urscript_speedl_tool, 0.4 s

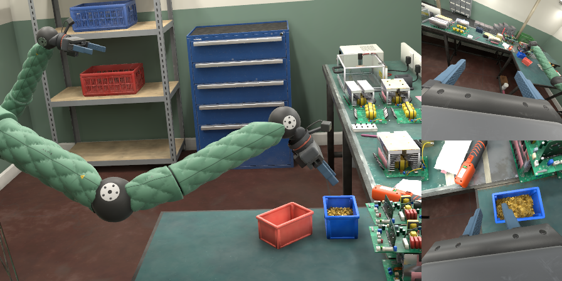R 289 635 1482, 60 80 -6, -6 -3 -100, 44. L -473 344 2210, 93 27 -26, -23 -11 -97, 110. Camera 761, -3 32 95, 100 8 0

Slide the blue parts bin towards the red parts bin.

speedl(in_tool([-0.008, 0.002, 0.038, -0.12, -0.16, 0.08]), a=5) # right
rq_move(153) # right
speedl(in_tool([0.000, 0.000, -0.002, 0.00, 0.00, 0.00]), a=5) # left
rq_move(0) # left
